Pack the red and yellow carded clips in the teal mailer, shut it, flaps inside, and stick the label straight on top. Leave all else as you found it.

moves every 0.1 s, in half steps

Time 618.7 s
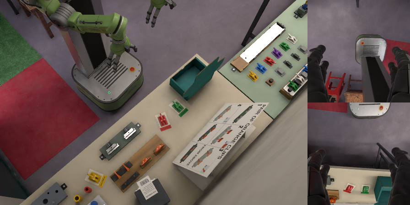C567 R473797432500600500564500577126t518426647i518574647m482574647r482426647e408762462 L517794495500600500436500423126t518574647i518426647m482426647r482574647e464759543

R498500501 L498500501
B504497500
B513491500
B526483500
B538475500
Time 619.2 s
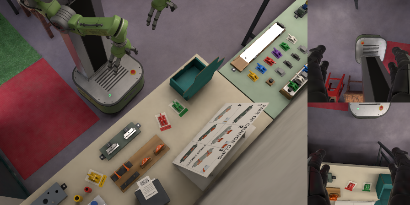C567 R474797425500600499564500577126t518426647i518574647m482574647r482426647e410763456 L519794488500600499436500423126t518574647i518426647m482426647r482574647e466759537

B545470500
B548468500
B547469500
R497496507 B541472500
B531479500
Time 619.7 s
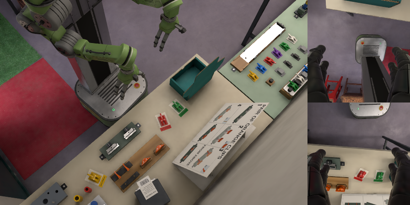C567 R483798395500600501564499577126t518426647i518574647m482574647r482426647e418762429 L528795458500600501436501423126t518574647i518426647m482426647r482574647e474759510

B518488500
hold
hold
L499498508
hold
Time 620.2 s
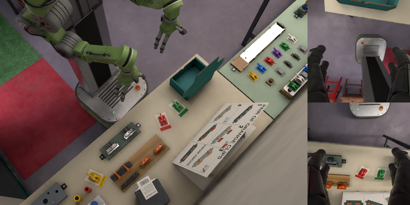C567 R483797394500600500564500577126t518426647i518574647m482574647r482426647e419762424 L528794457500600500436500423126t518574647i518426647m482426647r482574647e475759505

hold
hold
hold
hold
hold
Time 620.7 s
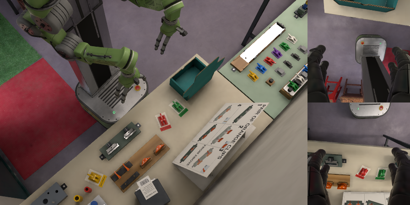C567 R484798392500600500564500577126t518426647i518574647m482574647r482426647e419762423 L528794455500600500436500423126t518574647i518426647m482426647r482574647e476759504

R497504485t500502500i500499500m500499500r500501500 L499506491500488500500t500498500i500502500m500502500r500498500
R497512458499500498500t500507500i500493500m500493500r500507500 L501516474500474500500t500493500i500507500m500507500r500493500
R492522424499498498500t500512500i500488500m500488500r500512500 L505528452500456500500t500488500i500512500m500512500r500488500
R488528398496498498500t500511500i500489500m500489500r500511500 L505538435500440500500t500489500i500511500m500511500r500489500
R481530385t500508499i500490499m500490499r500510499e523508471 L502540424499432498500t500492500i500511500m500511500r500489500
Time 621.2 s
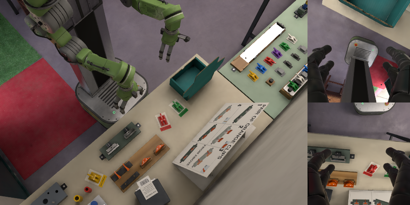C567 R482802379501600500563500578108t518438647i518562647m482562647r482438647e423766420 L529800447500600501461501408108t518562647i518438647m482438647r482562647e481765499

R475530383494500499500t500505500i500489500m500489500r500511500e513496483 L500536421499430498500t500494500i500511500m500511500r500489500e533532457
R461526388493498497500t500505500i500489500m500489500r500511500e505490486 L497532421499428498500t500495500i500511500m500511500r500489500e530520453
R449522391493498497500t500506500i500488500m500488500r500512500 L494526420497428500500t500495500i500511500m500511500r500489500
R440520396495498496500t500507500i500489500m500489500r500511500 L492522420497428500500t500493500i500511500m500511500r500489500e526512447
R434518398493498497500t500508500i500488500m500488500r500511500e500504480 L491518415497428500500t500492500i500511500m500511500r500489500e523500446
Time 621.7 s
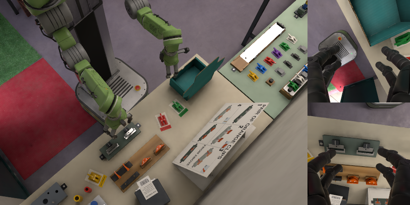C567 R470809346503600497562500579079t518449647i518544647m482544647r482456647e426764411 L528809423500600501532501405079t518551647i518456647m482456647r482544647e489770486

R432518399t500508500i500488500m500488500r500512500e497498485 L490516414499428498500t500491500i500512500m500512500r500489500e519498444
R432520399494500499500t500509500i500488500m500488500r500512500 L489514417498430497500t500491500i500512500m500511500r500489500
R433520400496500498500t500509500i500489500m500489500r500512500 L488512418496430498500t500491500i500505500m500505500r500495500
R433520403494498499500t500510500i500495500m500495500r500505500 L489512419497430500500t500491500i500504500m500505500r500495500
R433520408493498497500t500512500i500496500m500496500r500504500 L490514421497432500500t500493500i500501500m500501500r500499500
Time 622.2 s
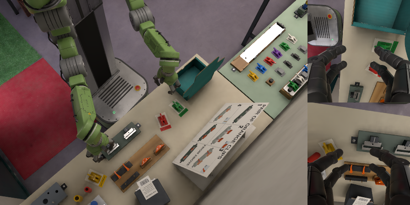C567 R453815320505600494561502579050t518464647i518530647m482530647r482471647e426764398 L525813401500600502582501443053t518537647i518467647m482467647r482533647e495772469

R436522411493498497500t500508500i500499500m500499500 L489514424497434500500t500491498i500516496m500516496r500484496
R439526416t500508498i500484496m500484496r500516496 L490514428497436500500t500498500i500501500m500501500r500498500
R445530424494500499500t500502500i500498500m500498500r500501500 L490514431497438500500t500495499i500505499m500506499r500494499
R457530440494500499500t500506499i500493498m500493498r500507498 L491516433497440500500t500499500i500494501m500494501r500506501
R468526456t500501501i500506502m500506502r500494502 L492518434497442500500
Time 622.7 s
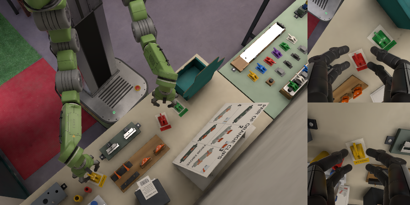C567 R439823299507599491561503580032t518474646i518521645m482521645r482479645e423763383 L523818381500600502600500497042t518530646i518472646m482473646r482528646e497771453

R482516476496500501500i500505501m500505501r500495501 L493524439497442500500t500501501
R493506493 L493526446496444498500
L495524462496456498500
R500498503r500499500 L495518476497470500500
L497510490497484500500
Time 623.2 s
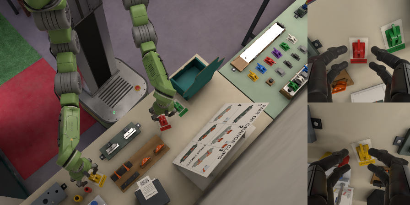C567 R437825297507599490561504579038t518473647i518527647m482527647r482473647e423764380 L521824370500600501594500534045t518531647i518470646m482470646r482530646e498767443

R500498503
hold
L501500504
hold
hold
R501496504
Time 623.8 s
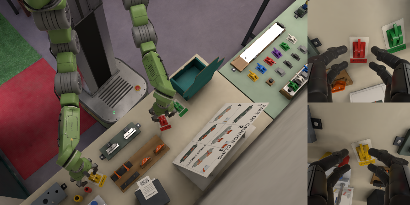C567 R437825297507599490561504579038t518473647i518527647m482527647r482473647e423764380 L521825369500600500593500536045t518531647i518470646m482470646r482531646e498767443

L501496504
hold
R500496503
hold
hold
R502506506t500501500i500499500m500499500r500501500 L499508506t500497499i500503500m500503500r500497500
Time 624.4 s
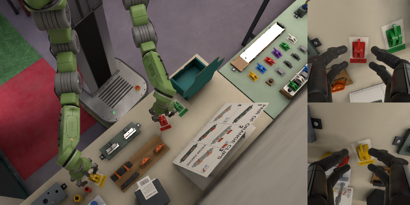C567 R437825297507599490561504579038t518473647i518527647m482527647r482473647e423764380 L521824369500600500593500536045t518531647i518470646m482470646r482530646e498767443

R505518511t500503500i500497500m500497500r500503500 L497518507t500489497i500513497m500513497r500487497
R507530513t500505499i500493499m500493499r500507499 L497534510t500496500i500503500m500503500r500497500
R504536512t500514495i500479493m500479493r500521493 L497544510t500490498i500514497m500513497r500487497
R503536510t500501500i500500501m500500501r500501500 L497544510t500501502i500498502m500498502r500502502
R502532506i500505502m500505502 L497536507t500494499i500509498m500510498r500491498
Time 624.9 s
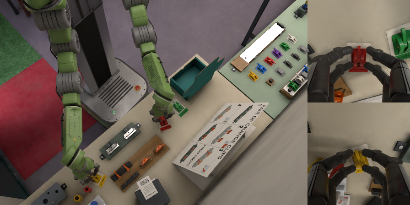C567 R438834299507599490561504579020t518481645i518517645m482517645r482484645e423767382 L521834371500600501593500536026t518522646i518480645m482479645r482521645e498770445

R502524503i500510503m500510503r500490503 L499526506t500504501i500494502m500494502r500505502
R504518502 L500516503m500495501
R504512499 Lm500493502r500506502
R503508500 L500500503m500497501
Lm500499500r500501500
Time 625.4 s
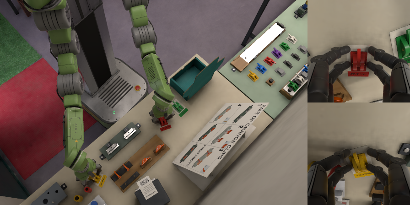C567 R439838299507599490561504579031t518477646i518524647m482524647r482477646e423768382 L521838371500600500593500536033t518525646i518476647m482475647r482525647e498770445

hold
R500500503
Rt500505500i500495500m500495500r500504500 Lt500496500i500505500m500505500r500495500
hold
Rt500505500i500495500m500495500r500504500 Lt500496500i500505500m500505500r500495500
Rt500505498i500491497m500491497r500508497 Lt500496500i500504500m500505500r500496500
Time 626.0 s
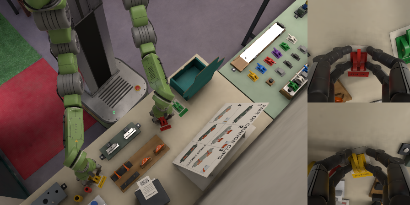C567 R439838299507599490561504579025t518480647i518521647m482521647r482479647e423768382 L521838371500600500593500536026t518521646i518479647m482479647r482521647e498770445

Rt500519491i500472487m500472487r500527488 Lt500497499i500506498m500506498r500494498
Rt500530484i500458475m500458475r500541476 Lt500486495i500521491m500521491r500478491
Rt500530483i500454471m500461475r500542474 Lt500477488i500534481m500536480r500463480
Ri500453470m500461476 Lt500477488i500532480m500541476r500459475
Rr500541475 Lt500509505i500488506m500502500r500497500
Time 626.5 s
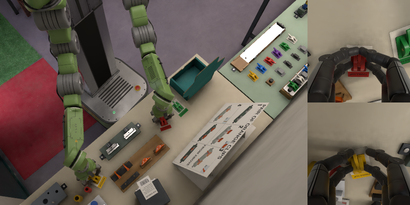C567 R439838299507599490561504580020t520485644i518521647m482516645r482482644e423768381 L521837371500600500593500536000t519505640i518495641m482481646r482521647e498770445

Rt499526486i500453469m500460475r500541476 Lt500516508m500502500r500496499
Lt500515507i500487505m500503500r500495499
Li500494501r500496499
Rr500540477 Lt500500499i500498500r500496499
R501494504i500457473m500461476 L501496504t500498499i500501500r500495499
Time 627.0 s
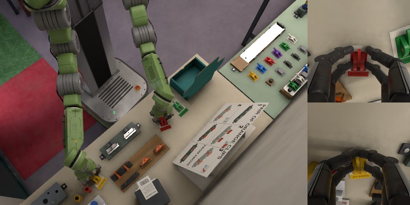C567 R439838299507599490561504579000t520495641i518504640m482516645r482482645e423768382 L521837371500600500593500536021t519520647i518482646m482481647r482519647e498770445

R501482504t498510494i500482490m500467482r500533483 L499484506500498500500i500501500
R507462513498502501500t498504498i500490495m500476488r500525489 L498462514502492499500m500504499r500495499
R516436526498506501500t499498501i500499500m500485494r500516495 L497436530503484498500t500499500
R530422545498510501500t499497502i500501501m500487496r500513496 L494422553503476498500
R542424566500512500500m500487495r500514495 L492420575504472495500m500505498r500495498
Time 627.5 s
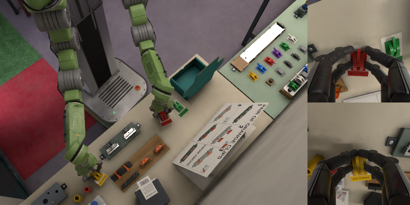C567 R443827303506599488564505577000t519492642i518506641m482517645r482481646e424767387 L520826377502600501589498545018t519517646i518483646m482481647r482518647e496773450

R553438580500512500500i500499499r500515494 L491428590505470494500m500506498
R559452586501512502500i500501500m500488495r500513495 L492438595505470494500
R563466588501512502500t500498501i500503502m500490497r500510497 L493452586505472496500
R567476590500512500500t500496501i500504502m500492497r500508497 L494462573505476496500m500506498r500494498
R568482594500512500500i500504502m500493498r500507498 L496474552506484498500m500507498
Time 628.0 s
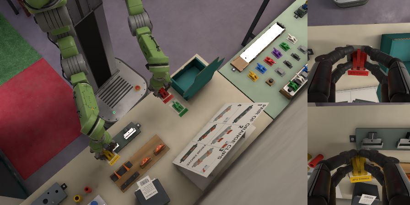C567 R458815325504599487572507569003t518489644i518508643m482517646r482481646e426768403 L519811399506600504575493566018t519517646i518483646m482481647r482518647e492775465

R569484599501512502500t500497501i500504501m500494498e500496552 L498488528504492499500
R569486603501512502500t500502500i500498499m500489496r500512496 L501496512
R568484604500514500500t500507498i500490496m500482493r500518493 Lm500507498
R559482606500514500500t500508496i500488494m500480491r500520491 L500500503
R550478607500512500500t500504498i500494497m500482493r500517493 Lm500508497
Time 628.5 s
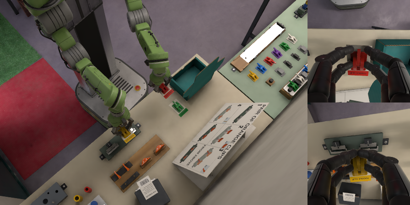C567 R474811349501599485579508561000t518491643i518505641m482518646r482482645e425768416 L519810402506600506572491569018t519517646i518483646m482481647r482518647e491772468

R537480596500510500500t500499500i500502501m500488495r500512496 Lr500493498
R523484572502508499500t500497501i500505502m500490496r500509497
R512490543t500496501i500506502m500492497r500508497 Lm500508498
R506496518m500491497
Rt500502499i500497499m500486495r500513495 Lr500492498
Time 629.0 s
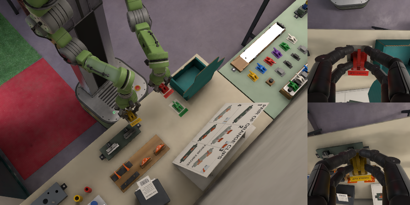C567 R481808367500599485583509556006t518488643i518509643m482518646r482482646e422768421 L518809403506600506572491569018t519517646i518483646m482482647r482518647e491772468

R501498502t500508497i500489495m500479491r500521491
R500498503t500513494i500483491m500472486r500527487
Rt500508496i500489494m500474488r500525489
Rt500504498i500494497m500479491r500521491 Lm500509497r500491497 B500501500
Rt500501500i500497499m500483493r500518493 B501503500
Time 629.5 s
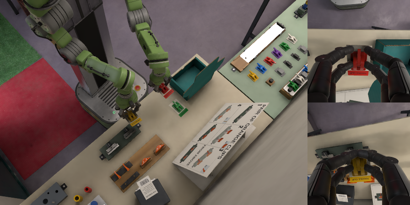C567 R481808367500599486583508556000t518493642i518504640m482517645r482482645e422768421 L518809403506600506572491569018t519517646i518483646m482482647r482518647e491772468

Rt500500501i500499500m500484494r500516494 B501505500
Rt500500501i500500501m500486495r500514495 B501506500
Rt500499501i500502501m500488496r500512496 B501507500
Rt500497501i500505502m500491497r500509497 Lr500490497 B501508500
Rt500495501i500507502m500494498r500506498 B501509500
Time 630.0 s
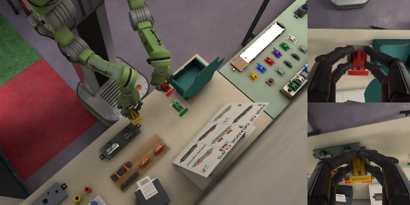C567 R484808369500599486583508556000t518490644i518507642m482518646r482482646e425768423 L521810405506600506572491569018t519517646i518483646m482482647r482518647e494772470

Rt500494502i500508503m500496499r500504499 B502510500
Rt500497501i500505502 Lr500490496 B502511500
Rt500503499i500497499m500489496r500511497 Lm500510496 B501511500
Rt500509496i500487494m500481492r500519493 B501510500
Rt500510495i500485493m500478491r500521491 B502509500
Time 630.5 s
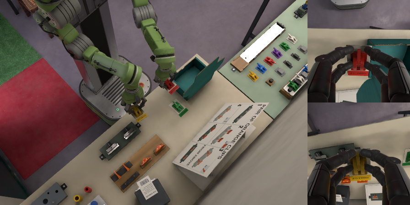C567 R488808373500599486583508556003t518489643i518508643m482518646r482482646e429768426 L525810408506600506572491569018t519517646i518483646m482482647r482518647e498772474

Rt500505497i500492496m500481492r500519492 B502509500
Rt500501500i500499500m500484494r500515494 Lm500510497 B501508500
Rt500499501i500501501m500486495r500513495 Lr500489496 B501507500
Rm500487495 B501505500
Rt500498501i500503501m500489496r500511496 B500504500
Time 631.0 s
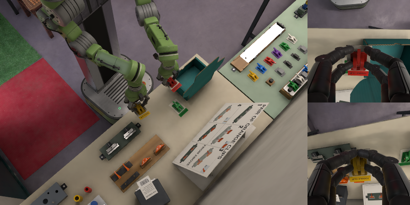C567 R491808376500599486583508556000t518491643i518506642m482517646r482482646e432768429 L528809411506600506572491569018t519517646i518483646m482482647r482518646e501772476

Rt500497501i500504501m500491497r500508497 Lm500511496
Rt500496502i500505502m500493498r500507498
Rt500497501i500504502r500507498 B501501500
Rt500501499i500499499m500489496r500511496 Lr500489497 B501503500
Rt500496502i500507503m500499501r500502501 Lm500512497 B501505500
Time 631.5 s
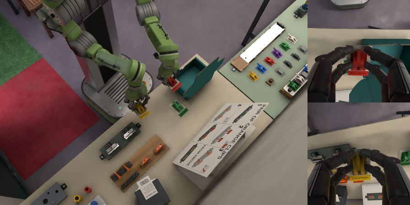C567 R492808376500599486583508556007t518487644i518510643m482518646r482481646e433768430 L529809411506600506572491569018t519517646i518483646m482482647r482518646e502772477

B501506500
B501508500
Rr500503500 Lm500512496 B501509500
Rm500497499 Lr500488496 B501510500
Rr500504499 B501510500
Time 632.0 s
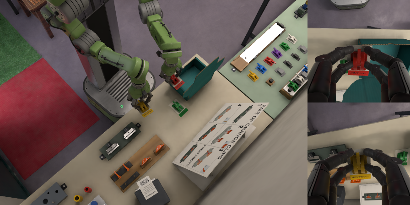C567 R495808379500599486583508556018t518483646i518517646m482519647r482481648e436768433 L532809414506600506572491569018t519517646i518483646m482482647r482518647e505772480

Rm500496499 B501510500
B502510500
Lm500512495 B502510500
Rm500495498r500505498 Lr500487495 B502509500
B501509500
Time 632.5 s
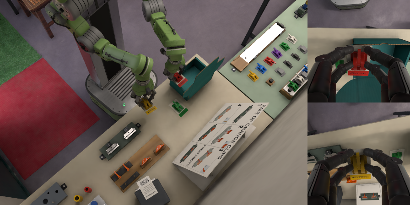C567 R499808383500599486583508556018t518483647i518517646m482519647r482481647e440768436 L536810418506600506572491569018t519517646i518483646m482483647r482518647e509772483

B501508500
Rr500505498 B501506500
Rm500494498 B501504500
B500503500
Rr500506498
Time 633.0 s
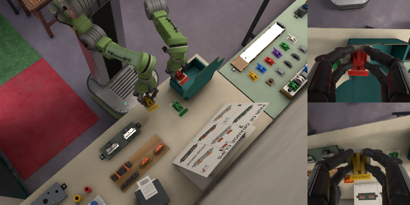C567 R501807385500599485583508556018t518483647i518517646m482519647r482482647e442768438 L538809420506600506572491569018t519517646i518483646m482482647r482518647e511772485

B500501500
Lr500487495 B500502500
Rm500493498 Lm500513495 B501504500
Rr500507498 B501505500
B501507500
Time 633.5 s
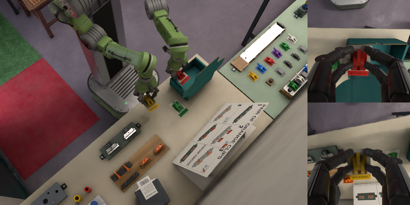C567 R502808385500599486583508556018t518483647i518517646m482518647r482482647e443768439 L539809421506600506572491569018t519517646i518483646m482482647r482518647e512772486

B501508500
B501509500
Rm500492498 Lr500486495 B501509500
Rr500508498 B502510500
B502510500
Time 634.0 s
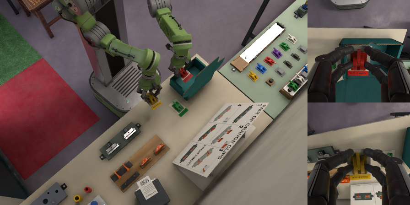C567 R506807389500599486583508556018t518483647i518517646m482518647r482482647e447768442 L543809424506600506572491569018t519517646i518483646m482482647r482518647e516772489

B502511500
Rm500492498 Lm500514495 B501510500
Rr500508497 B501509500
Rm500491497 B501508500
Rr500509497 B501508500
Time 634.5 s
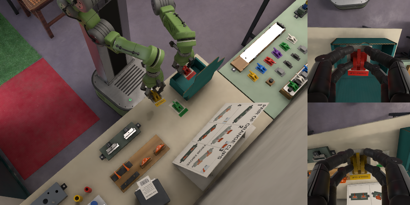C567 R510807392500599485583508556018t518483647i518517646m482518647r482482647e451768446 L547810428506600506572491569018t519517646i518483646m482482647r482518647e520772493

B501506500
B501504500
B501503500
hold
Rm500490497
